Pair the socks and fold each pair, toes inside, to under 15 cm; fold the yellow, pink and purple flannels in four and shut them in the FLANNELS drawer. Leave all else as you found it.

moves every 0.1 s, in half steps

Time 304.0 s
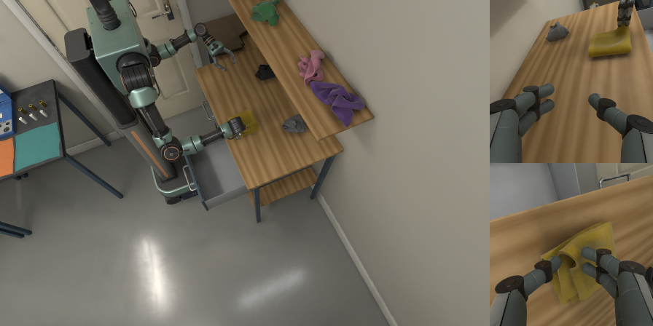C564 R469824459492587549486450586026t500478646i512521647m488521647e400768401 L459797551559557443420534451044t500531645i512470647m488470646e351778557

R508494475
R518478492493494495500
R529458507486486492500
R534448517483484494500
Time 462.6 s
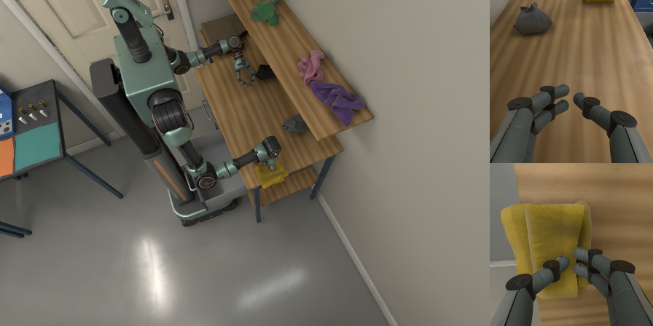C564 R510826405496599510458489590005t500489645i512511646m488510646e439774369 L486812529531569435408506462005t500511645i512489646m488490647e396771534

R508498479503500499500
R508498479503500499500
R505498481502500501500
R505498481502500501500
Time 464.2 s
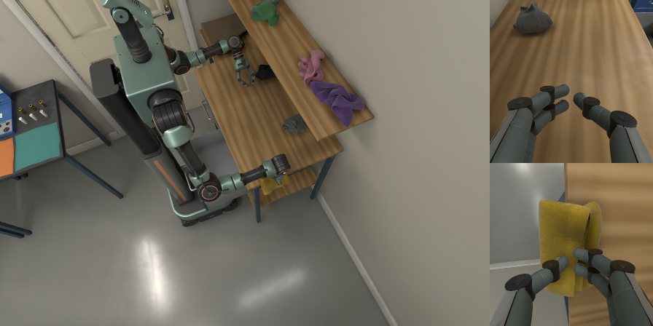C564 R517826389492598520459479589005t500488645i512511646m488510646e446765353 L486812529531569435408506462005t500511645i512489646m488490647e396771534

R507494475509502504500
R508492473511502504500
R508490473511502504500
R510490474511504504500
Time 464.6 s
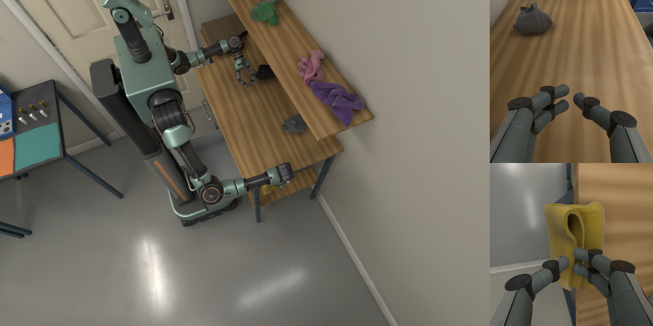C564 R519825383489596527461471587005t500488645i512511646m488510646e449760348 L486812528531569435408506462005t500511645i512489646m488490647e396771534

R508490473513504505500
R508484469519508507500
R509474465522512508500
R510470463527514508500
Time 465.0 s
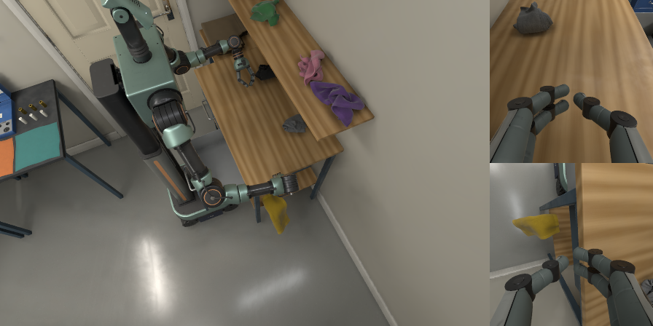C564 R522822377487591540468458585005t500488645i512511646m488510646e452755343 L486812529531569435408506462005t500511645i512489646m488490647e396771534

R508472467525514507500
R503480480516508504500
hold
R497498501
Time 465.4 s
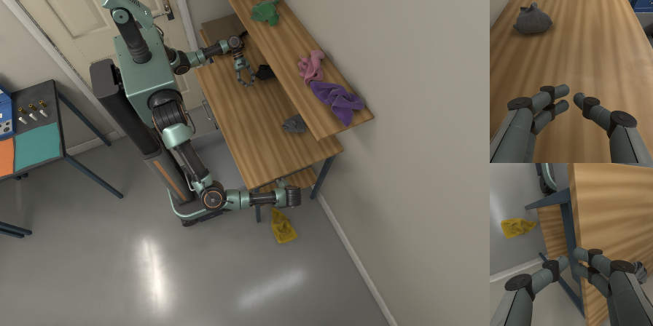C564 R523818373486585552475447581005t500488645i512511646m488510646e453751339 L486812528531569435408506462005t500511645i512489646m488490647e396771534

hold
hold
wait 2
E492500
E471498
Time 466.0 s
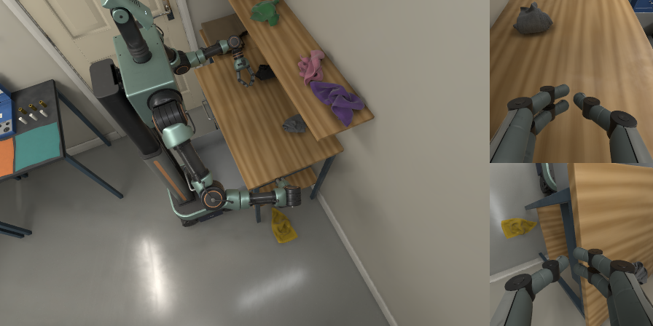C564 R523818373486585551475447581005t500488645i512511646m488510646e453751340 L486812528531569435408506462005t500511645i512489646m488490647e396771534

E440496
E407494
E378492
E356490
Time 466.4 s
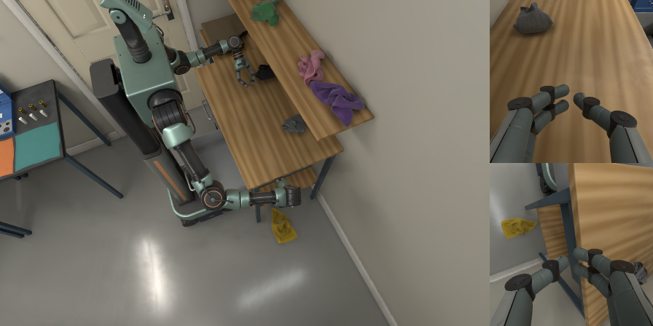C564 R523818373486585551475447581005t500488645i512511646m488510646e453751340 L486812528531569435408506462005t500511645i512489646m488490647e396771534

E345490
E344490
E356490
E377492
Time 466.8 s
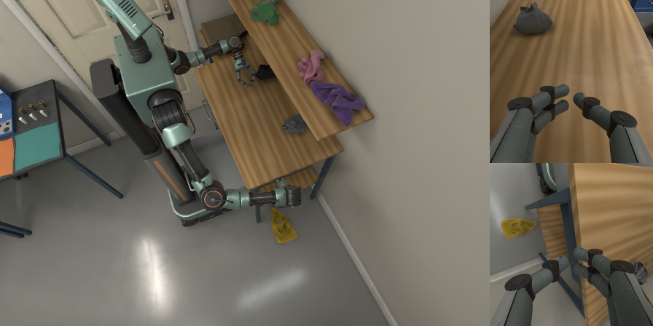C564 R523818373486585551475447581005t500488645i512511646m488510646e453751340 L486812528531569435408506462005t500511645i512489646m488490647e396771534

E408494
E443496
hold
hold
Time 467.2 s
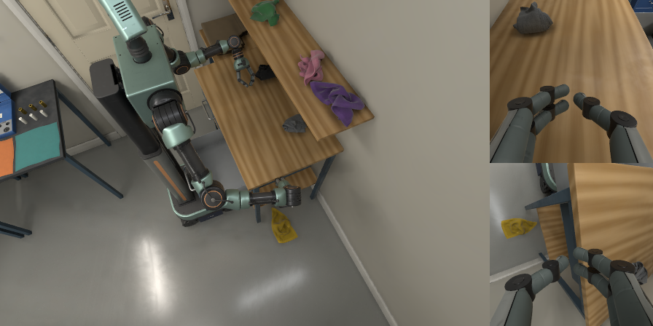C564 R523818373486585551475447581005t500488645i512511646m488510646e453751340 L486812528531569435408506462005t500511645i512489646m488490647e396771534

hold
hold
hold
hold
R485484531496506499500 L493494503508500503500t500504500i500497500m500496500
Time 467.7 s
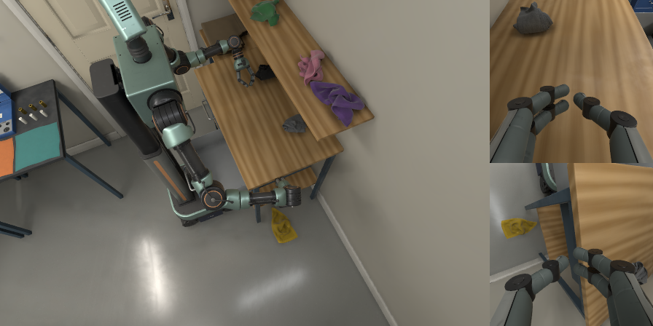C564 R523818373487585551475447581005t500488645i512511646m488510646e453751340 L486812529531570435407506462005t500512646i512489646m488490647e396771534

R472472563490512497500 L489492505515500506500t500512500i500488500m500488500
R461466578487512498500 L485490507518498506500t500520500i500480500m500480500
R463466579485512497500 L485490507517498507500t500521500i500479500m500479500
R464468578488514496500 L487492508517500507500t500514500
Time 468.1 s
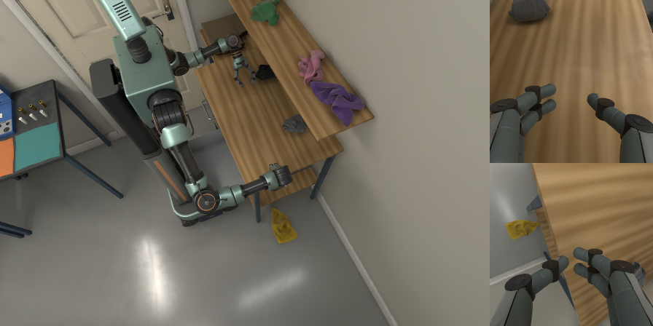C564 R516812389493590543482456588005t500488645i512511646m488510646e447751336 L484811530528579445408506462046t500532646i512469646m488470647e394772532

R466468579488514496500 L488492506517500507500
R467470577487512498500 L488492506517500507500i500497500
R467468577487512498500 L487492505520500507500
R466468579488514496500 L487492505520500507500
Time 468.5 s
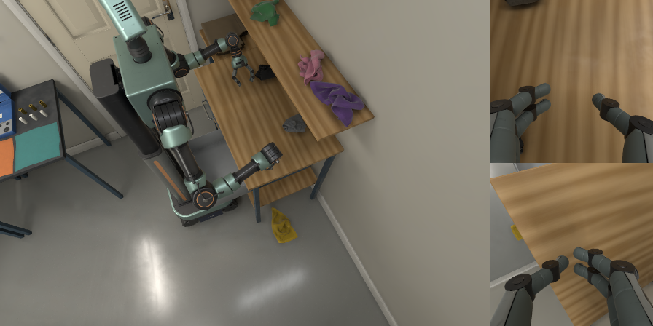C564 R510806405499594535489465593005t500488645i512511646m488510646e443759343 L481810531524587456407507463054t500536646i512465646m488465647e394773530

R466468579488514496500 L487492505517498507500
R466468579487512498500 L488490506517498507500
R469470574487512498500 L488492506517500507500
R479480546
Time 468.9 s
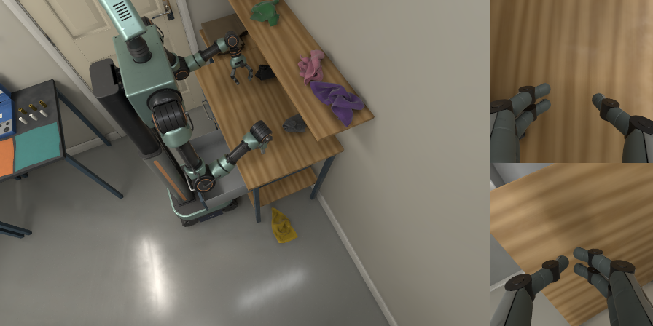C564 R503800421504596526498474596005t500488645i512511646m488510646e438773367 L479808533519592467407506464054t500536646i512465646m488465647e395774526

L497496500504500501500
hold
R499500494500500500500
hold
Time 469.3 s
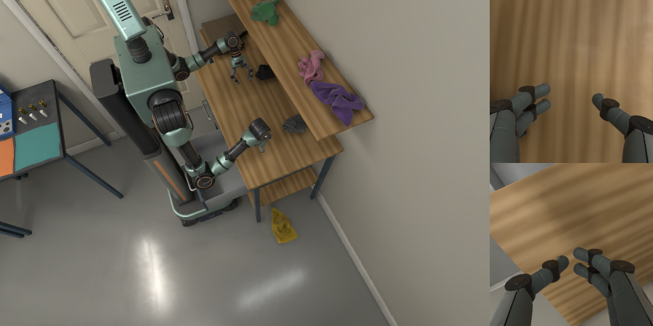C564 R503799421504597526498474597005t500488645i512511646m488510646e437775371 L479808533519593468407507463054t500536646i512465646m488465647e395774526

L497500500
hold
hold
L497498500
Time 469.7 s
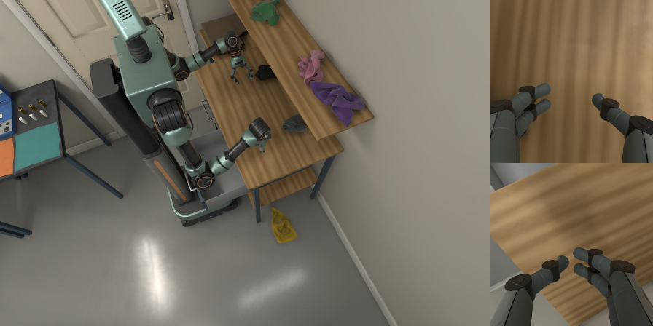C564 R503799422504597526498474597005t500488645i512511646m488510646e437775371 L479808533519593468407507463054t500536646i512465646m488465647e395774526

hold
L497498500
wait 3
E506501
E524503
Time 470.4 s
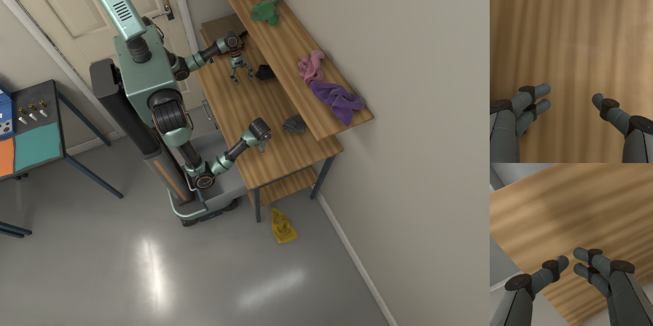C564 R503799421504597526498474597005t500488645i512511646m488510646e437775371 L479808533519593468407507463054t500536646i512465646m488465647e395774526

E552506
E585510
E615513
E639516
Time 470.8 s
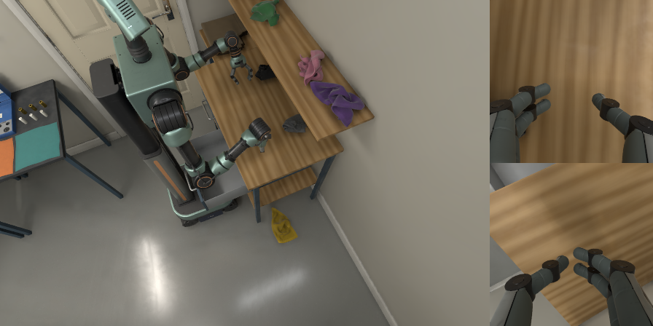C564 R503799421504597526498474597005t500488645i512511646m488510646e437775371 L479808533519593468407507463054t500536646i512465646m488465647e395774526

E655518
R498498501 E663519
E662519
L498498500 E649517
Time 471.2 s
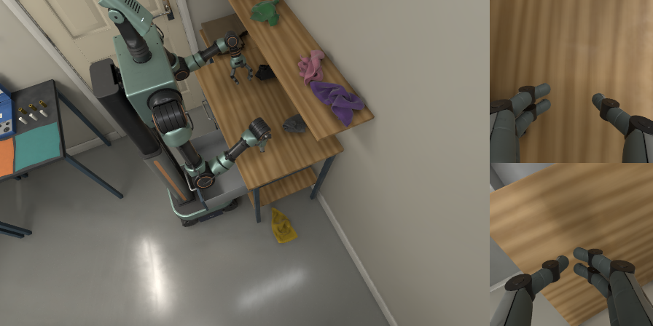C564 R503799422504597526498474597005t500488645i512511646m488510646e437775371 L479808533519593468407507463054t500536646i512465646m488465647e395774526

E629515
E604512
E572508
hold
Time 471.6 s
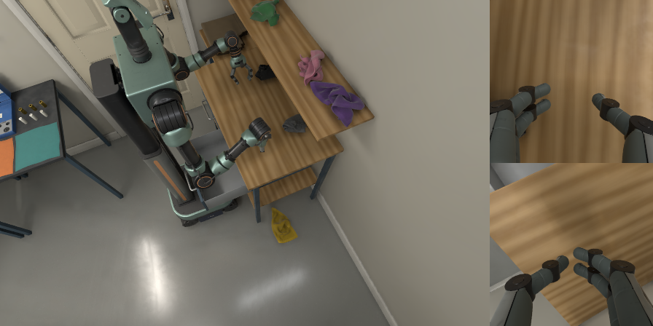C564 R503799422504597526498474597005t500488645i512511646m488510646e437775371 L479808533519593468407507463054t500536646i512465646m488465647e395774526

hold
hold
hold
hold
hold
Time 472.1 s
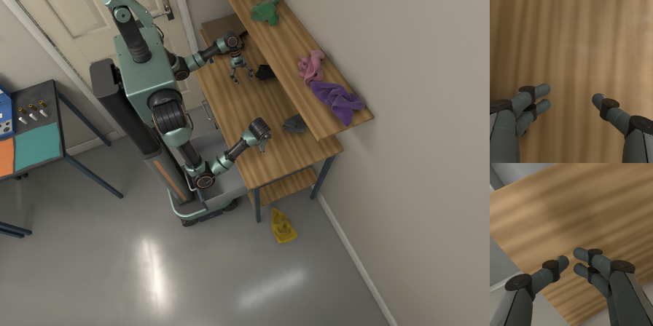C564 R503799422504597526498474597005t500488645i512511646m488510646e437775371 L479808533519593468407507463054t500536646i512465646m488465647e395774526

hold
B500499500
B500495500
B500489500
B501482500
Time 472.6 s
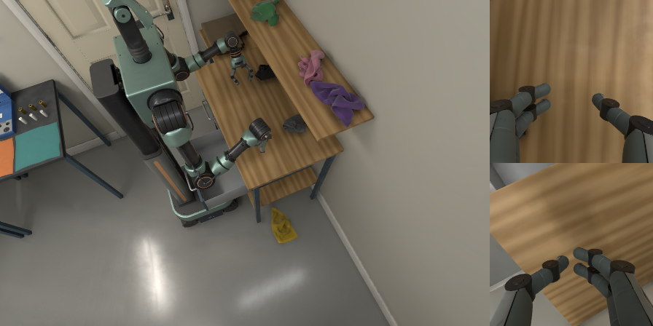C564 R503799420504597525498475597005t500488645i512511646m488510646e437775369 L479808532519593468407507463054t500536646i512465646m488465647e396774524

B501476500
B501470500
B501464500
B501459500
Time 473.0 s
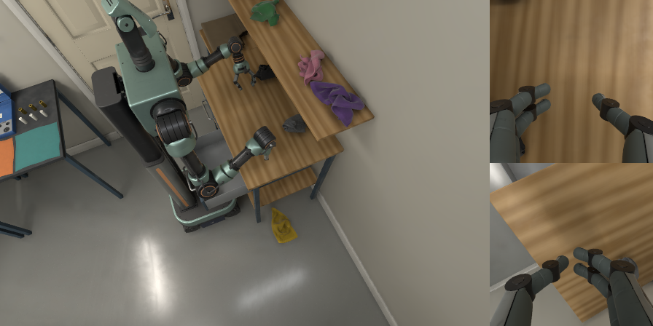C564 R508799409504597525498475597005t500488645i512511646m488510646e442775358 L484808520519593468407507463054t500536646i512465646m488465647e401774513

B501454500
B501449500
B502444500
B502440500
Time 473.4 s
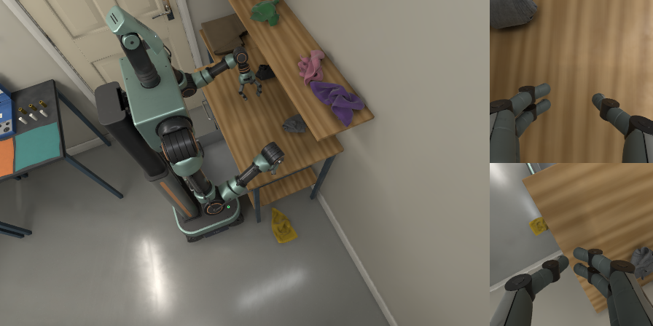C564 R516799390504597526498475597005t500488645i512511646m488510646e450775339 L492808501519593468407507463054t500536646i512465646m488465647e408774494

B502435500
B501434500
B502431500
B502427500
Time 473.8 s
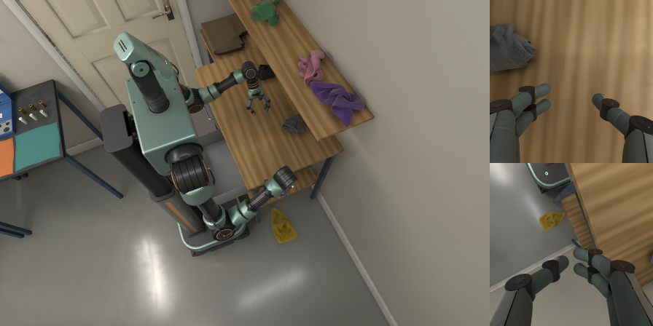C564 R527799363504597526498474597005t500488645i512511646m488510646e461775312 L503808475519593468407507463054t500536646i512465646m488465647e419774467

B502427500
B502426500
B502424500
B502424501
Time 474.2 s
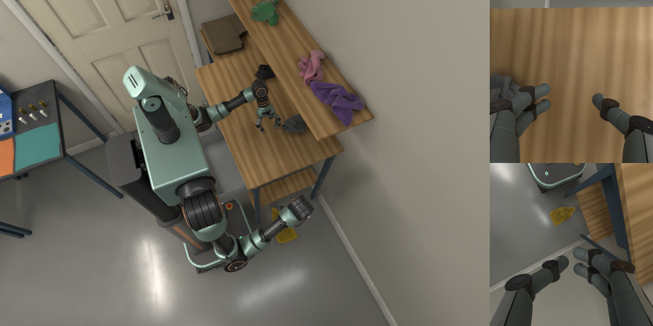C564 R539799334504597526498474597005t500488645i512511646m488510646e473775284 L515808446519593468407507463054t500536646i512465646m488465647e431774439

B502424500
B502426500
B502428500
B502429500
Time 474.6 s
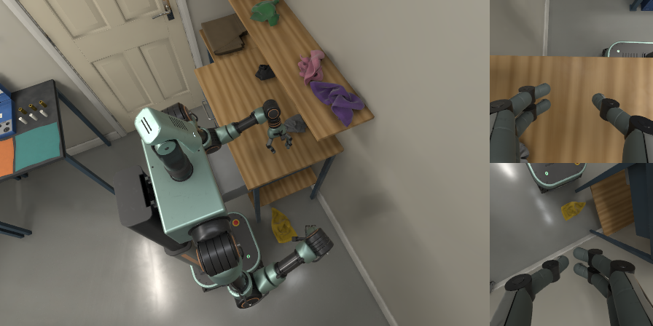C564 R551799305504597526498474597005t500488645i512511646m488510646e485775254 L527808416519593468407507463054t500536646i512465646m488465647e443774409

B502431500
B502436500
B502438500
B502441500
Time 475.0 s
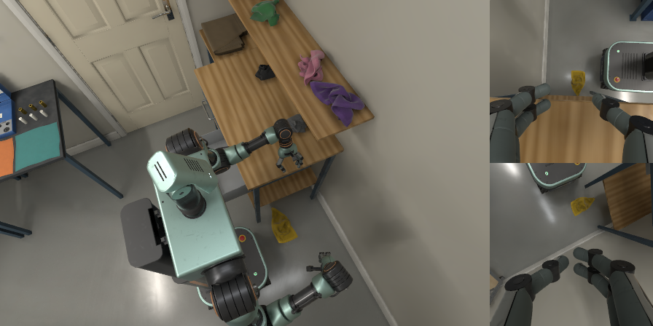C564 R561799279504597526498474597005t500488645i512511646m488510646e495775228 L537808390519593468407507463054t500536646i512465646m488465647e454774383

B501447501
B501450500
B501454500
B501460500
